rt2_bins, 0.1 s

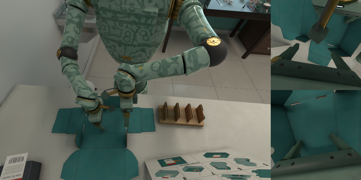R 509 -35 16, -4 15 -99, 96 27 0, 98. L 497 86 110, 25 6 -97, -93 -26 -25, 110. Base. Camera 759 158 682, -57 -8 -82, -21 98 5

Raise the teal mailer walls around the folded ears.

0 128 128 128 128 128 128 28 144 132 128 127 134 129 1 128 128 128
